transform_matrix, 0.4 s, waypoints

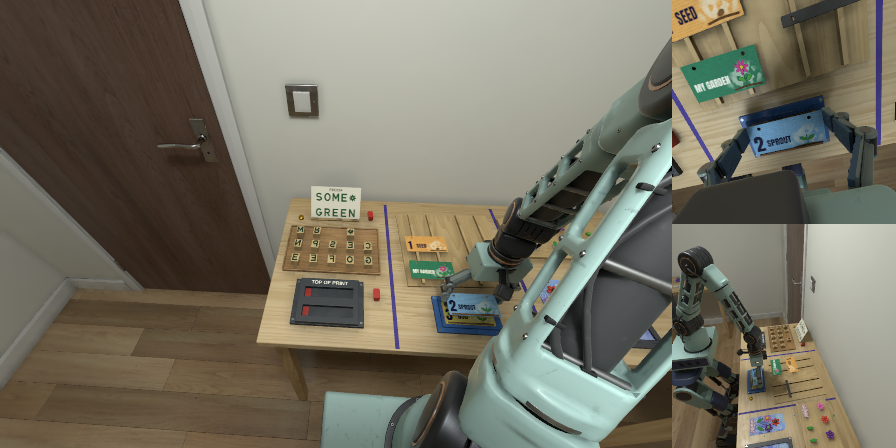R 351 -169 48, 1 0 -100, 2 -100 0, 119. Base. Camera -2 141 681, 67 5 -74, 7 -100 0
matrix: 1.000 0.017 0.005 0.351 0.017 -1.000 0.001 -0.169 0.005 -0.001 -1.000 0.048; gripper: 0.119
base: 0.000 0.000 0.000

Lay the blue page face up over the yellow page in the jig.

matrix: 1.000 0.018 -0.001 0.343 0.018 -1.000 0.002 -0.167 -0.001 -0.002 -1.000 0.042; gripper: 0.114
